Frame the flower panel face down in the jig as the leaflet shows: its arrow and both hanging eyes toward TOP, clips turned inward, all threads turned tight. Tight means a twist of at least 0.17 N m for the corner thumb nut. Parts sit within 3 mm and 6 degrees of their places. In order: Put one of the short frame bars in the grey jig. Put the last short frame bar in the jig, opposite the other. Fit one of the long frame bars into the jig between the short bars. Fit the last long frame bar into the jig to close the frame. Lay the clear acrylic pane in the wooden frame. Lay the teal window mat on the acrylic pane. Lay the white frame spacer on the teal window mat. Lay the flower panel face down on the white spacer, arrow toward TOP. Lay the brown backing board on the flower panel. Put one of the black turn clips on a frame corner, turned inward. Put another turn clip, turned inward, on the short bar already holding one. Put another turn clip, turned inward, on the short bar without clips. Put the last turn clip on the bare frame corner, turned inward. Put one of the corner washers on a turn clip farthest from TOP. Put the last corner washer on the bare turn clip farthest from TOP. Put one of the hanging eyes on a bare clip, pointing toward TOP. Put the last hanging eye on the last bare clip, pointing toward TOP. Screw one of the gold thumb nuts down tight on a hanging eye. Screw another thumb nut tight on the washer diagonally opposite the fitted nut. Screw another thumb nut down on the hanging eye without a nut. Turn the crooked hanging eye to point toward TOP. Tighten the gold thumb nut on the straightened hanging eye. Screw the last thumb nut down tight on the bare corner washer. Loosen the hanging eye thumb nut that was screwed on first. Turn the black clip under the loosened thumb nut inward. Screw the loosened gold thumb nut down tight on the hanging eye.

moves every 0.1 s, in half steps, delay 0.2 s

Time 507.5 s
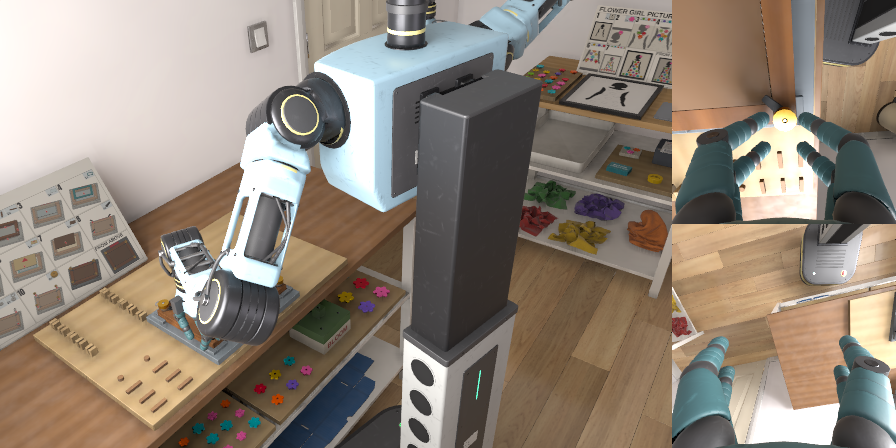C533 R551619601500600500424500434112t519434631i519566631m481566631r481434631e619557567 L428706468501600501581500442029t519523631i519477631m481477631r481522631e464632403

L523500499499358502500
L523500506499358502500t500495500i500505500m500504500r500495500
L522500509500358500500t499500500i500506500m500504500r500495500
L518498515500358500500t500501500i500501500m500504500r500495500
L515500520500358500500m500504500r500495500e574528594
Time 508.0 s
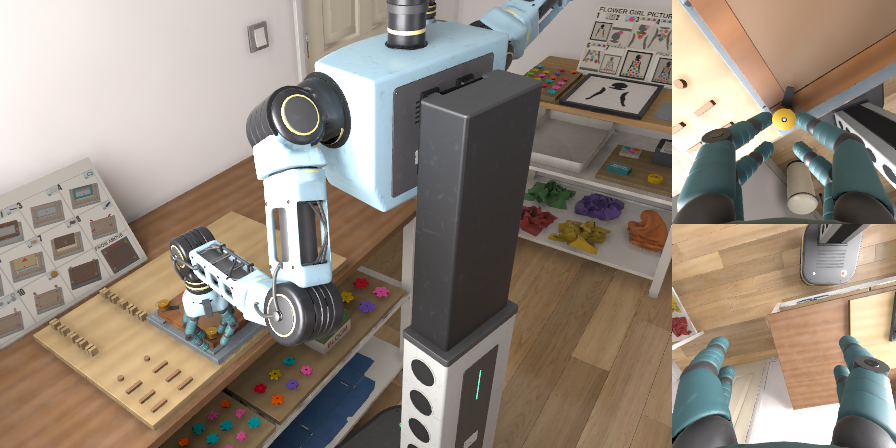C533 R551619601500600500425500434112t519434631i519566631m481566631r481434631e619557567 L433706467500600500590500544021t519518631i519481631m481481631r481518631e485643413

L511500523497358501500m500504500r500495500e565522602
L505500523497358501500m500504500r500495500e554516602
L501498523499366502500m500504500r500495500e535510583
L499498516499406502500m500504500r500495500e517506550
Lm500504500r500495500
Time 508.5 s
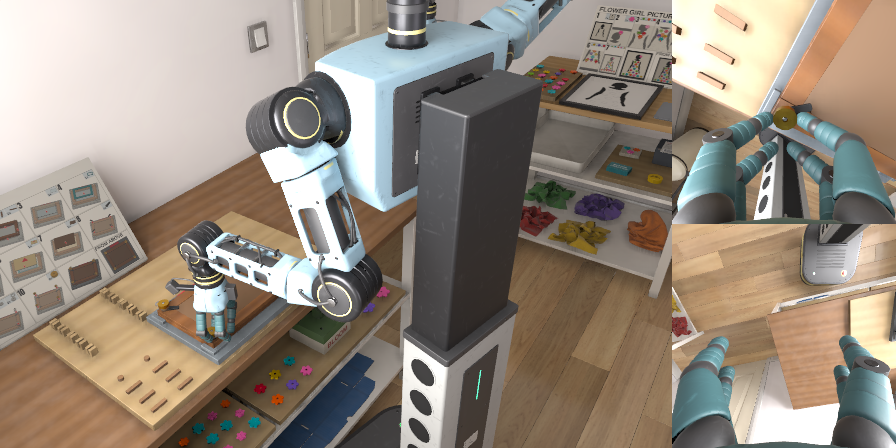C533 R551619601500600500425500434112t519434631i519566631m481566631r481434631e619557567 L435706471501600500503500600022t519520631i519481632m481487631r481511631e502648433

L499500502500486500500m500504500r500496500
Lm500504500
Lm500504500
L499500497500510500500m500505500
L499500491500548500500t500493498i500511496m500508496r500490495
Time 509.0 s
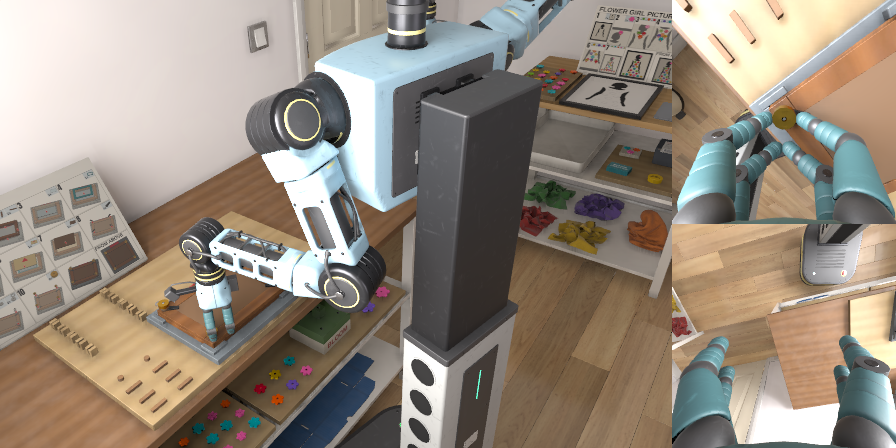C533 R551619601500600500425500434112t519434631i519566631m481566631r481434631e619557567 L435706473500600500472500596023t519520631i519481632m481491631r481506631e504649440

L499500483500592500500t500488495i500520492m500516491r500482490
L497500476500624500500t500488496i500521492m500516491r500481490e451484399
L493500477502636501500t500488495i500522490m500518489r500480488e437478393
L489500477502640501500t500487495i500524489m500520488r500478487e425470395
L484500480501640498500t500485494i500526487m500522486r500476485
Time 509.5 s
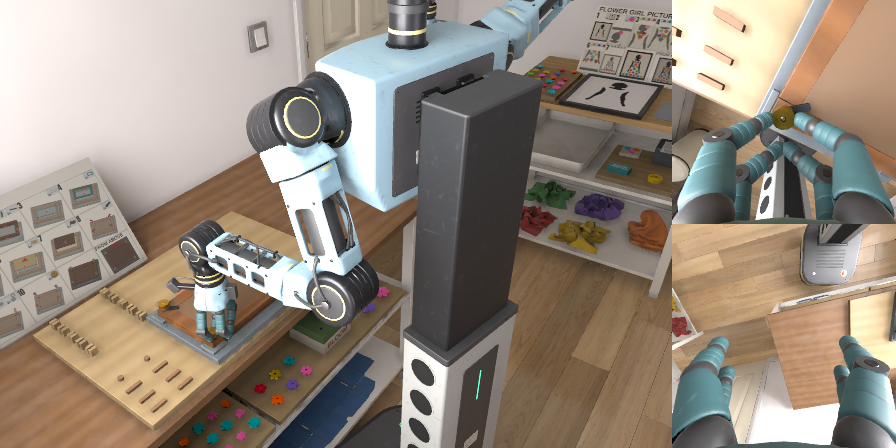C533 R551619601500600500425500434112t519434631i519566631m481566631r481434631e619557567 L435706470500600499525501597018t519517630i519482631m481494630r481504631e500648430

L480500485501640498500
L478500489501640498500
L477500492503640499500
L475500498503640499500
L478498503500640500500
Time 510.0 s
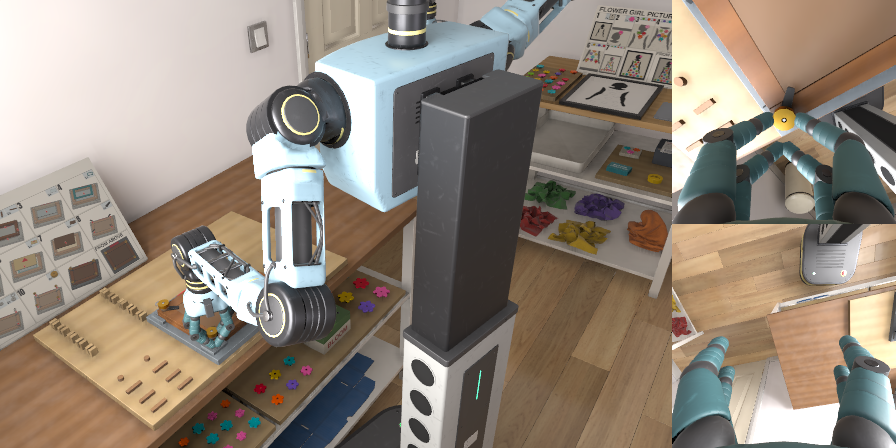C533 R551619601500600500425500434112t519434631i519566631m481566631r481434631e619557567 L432706467500600499596500527018t518517630i519483631m481494630r481504631e483641411

L479498508500640500500
L481500513500640500500
L484500516501638498500
L487500519501638498500
L493498521501638498500
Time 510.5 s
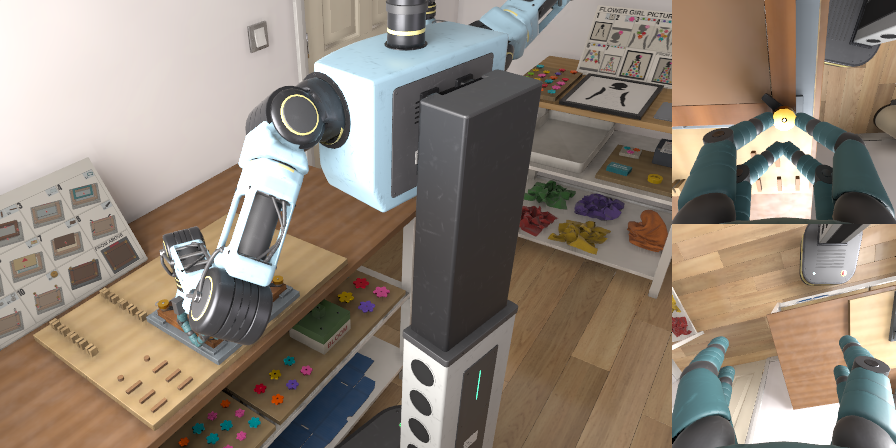C533 R551619601500600500425500434112t519434631i519566631m481566631r481434631e619557567 L427706468500600500562500422017t518517630i519483631m481494630r481504631e458629403

L497498522501638498500
L502500520502630501500
L502500513502592501500
hold
hold
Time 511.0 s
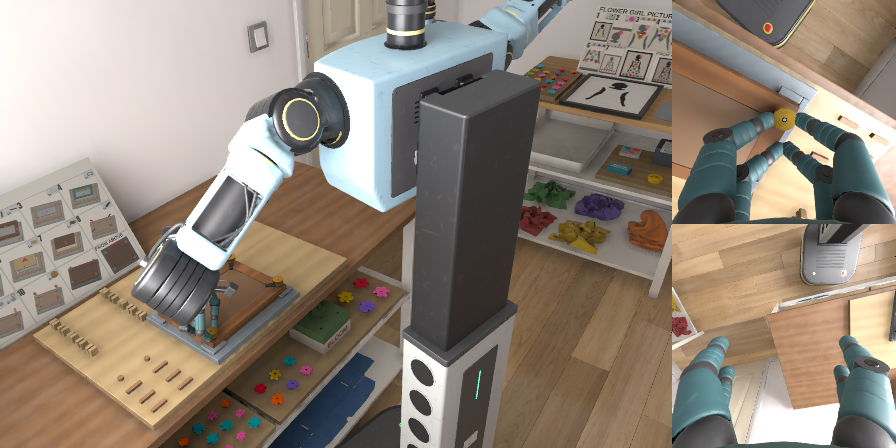C533 R551619601500600500425500434112t519434631i519566631m481566631r481434631e619557567 L426706473500600500476500403017t519517630i519484631m481494630r481504631e444621405

Lt500490497i500518493m500515492r500483491
L501500498500500500500t500494499i500511497m500509496r500489495
L500500500500504500500t500493498i500512496m500510495r500488494
L503500503500524500500m500511495
L504500506500548500500i500513495
L508500509500564500500
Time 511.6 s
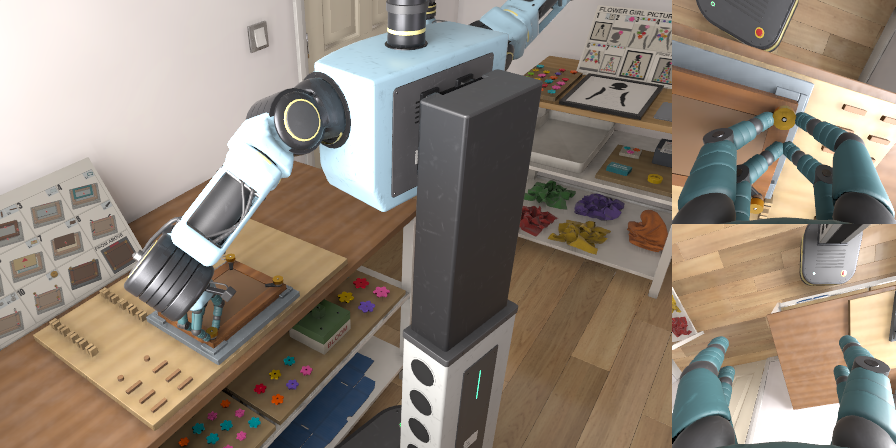C533 R551619601500600500424500434112t519434631i519566631m481566631r481434631e619557567 L426706473500600500464500407019t519518631i519483631m481493630r481504631e442619406

L508500509500570500500
L510500508500572500500
L510500508500572500500t500491497i500515495m500513494r500486493
L511500506500572500500t500489496i500518493m500516492r500483491
L511500504501572498500t500492497i500513495m500511494r500487493
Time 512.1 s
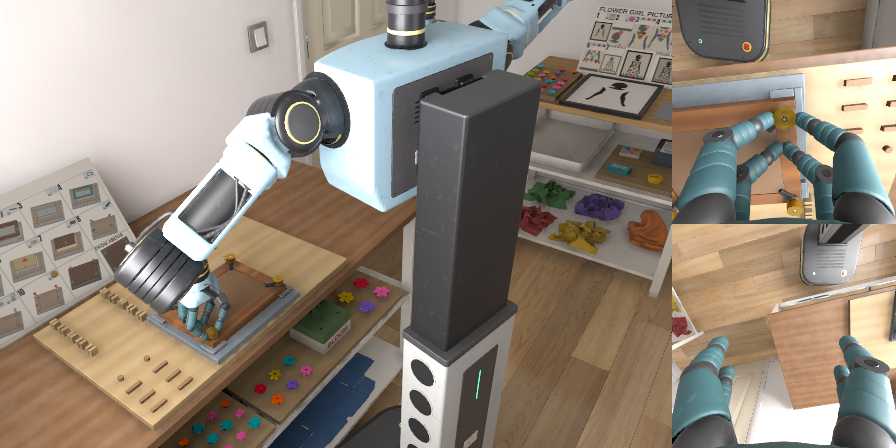C533 R551619601500600500425500434112t519434631i519566631m481566631r481434631e619557567 L427706475500600500428500431019t519518631i519483631m481493630r481504631e438618407

L512500502501572498500
L512500502500572500500
L513500500500568500500r500488494
L511498497500562500500
L511500497500560500500i500515494m500513494r500487493
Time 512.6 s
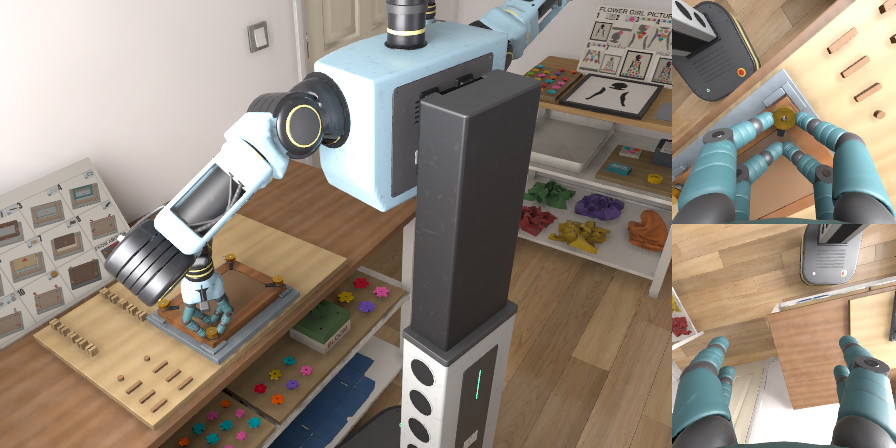C533 R551619601500600500424500434112t519434631i519566631m481566631r481434631e619557567 L429706476500600500402500479019t519518630i519483631m481493630r481504630e435616409

L509500497500558500500t500491497
L510500495500558500500t499489496i500518493m500516492r500484491
L510498495500558500500t499488495i500521491m500519490r500481489
L509500492500558500500t500486495i500523489m500521488r500479487
L507500492500558500500t500485494i500526487m500523486r500476485
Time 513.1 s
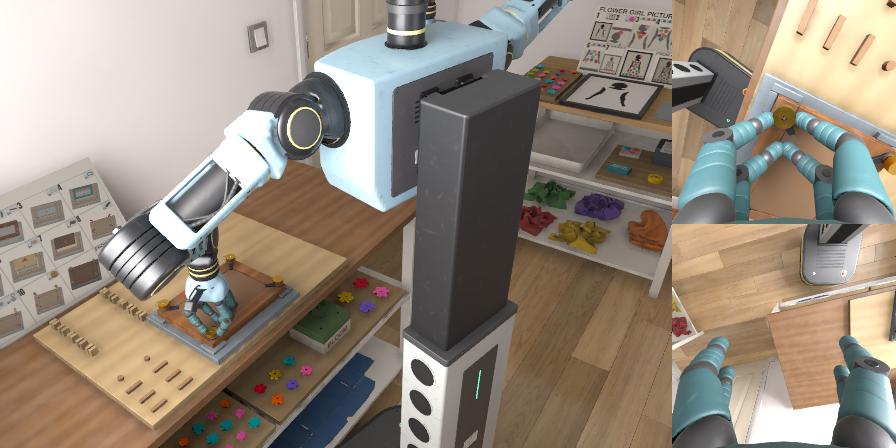C533 R551619601500600500424500434112t519434631i519566631m481566631r481434631e619557567 L432706477500600499403500525018t519517630i519483631m481493630r481504630e433614410

L508500490500560500500t500484494i500528486m500525485r500474483
L506498489500560500500t500484493
L504498489500560500500
L499500497500492500500
hold
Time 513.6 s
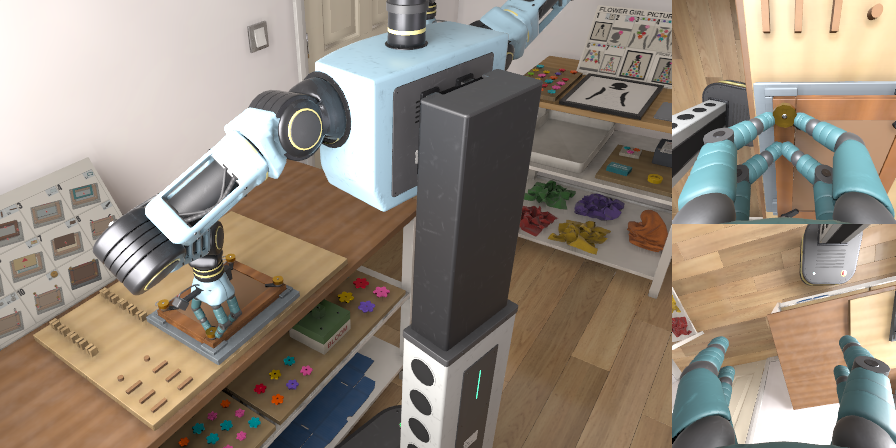C533 R551619601500600500424500434112t519434631i519566631m481566631r481434631e619557567 L434706476500600500424500565016t519516630i519484631m481493630r481503630e432612410

hold
hold
hold
hold
Lt500488495i500521490m500520489r500480488
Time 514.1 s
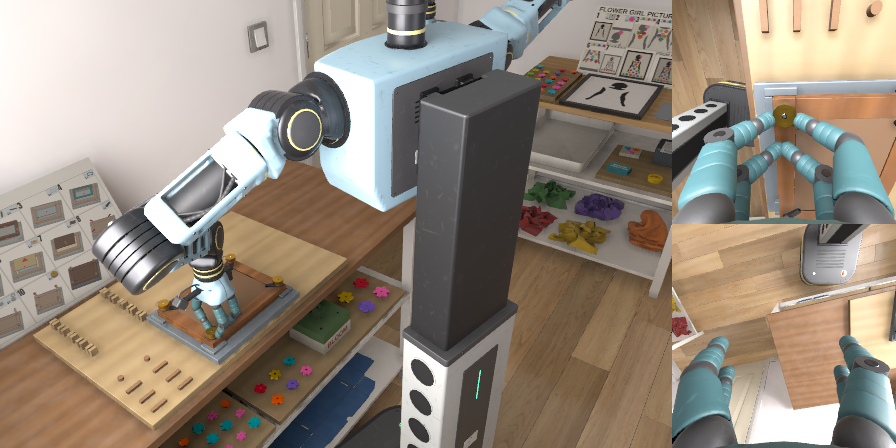C533 R551619601500600500425500434112t519434631i519566631m481566631r481434631e619557567 L434706476500600500422500562015t518516629i519484631m481493630r481503630e432612410

Lt500496499i500507498m500507497r500493497
Lt500501500i500499500m500499500r500501500
L499500497t500503500i500497500m500497500r500503500
Lt500505500i500495500m500495500r500505500
Lt500509501i500493500m500487500r500517500
Li500493500
Lt500501501i500498500
Lt500497500m500495500r500506500
